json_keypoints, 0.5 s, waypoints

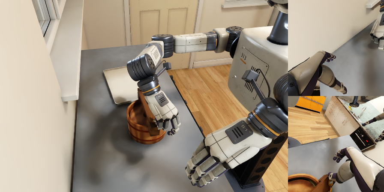R 496 119 163, 0 0 -100, -50 87 0, 43, tips 19 15 125, 24 74 125, 7 73 125, -10 40 66, -21 39 59. L 461 360 283, 0 0 -100, -100 0 0, 96, tips 15 12 123, 21 -106 124, 4 -106 125, -13 -107 122, -28 -104 102. Camera 670 584 694, -16 -76 -63, -98 21 0
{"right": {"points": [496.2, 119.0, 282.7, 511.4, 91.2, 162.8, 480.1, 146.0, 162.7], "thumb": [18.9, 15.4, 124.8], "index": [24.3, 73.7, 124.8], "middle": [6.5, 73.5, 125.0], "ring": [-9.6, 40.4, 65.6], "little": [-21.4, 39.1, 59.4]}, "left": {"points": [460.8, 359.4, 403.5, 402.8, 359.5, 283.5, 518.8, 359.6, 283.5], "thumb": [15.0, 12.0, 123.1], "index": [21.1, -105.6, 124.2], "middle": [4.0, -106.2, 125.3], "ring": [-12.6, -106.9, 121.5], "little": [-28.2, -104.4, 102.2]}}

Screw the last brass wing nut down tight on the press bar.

{"right": {"points": [530.9, 106.1, 282.3, 544.3, 82.0, 162.3, 516.9, 129.9, 162.4], "thumb": [14.5, 23.3, 123.8], "index": [24.3, 73.8, 124.8], "middle": [6.6, 73.5, 124.9], "little": [-21.5, 39.1, 58.8]}, "left": {"points": [461.1, 360.0, 403.2, 403.0, 360.0, 283.2, 519.0, 360.1, 283.2]}}
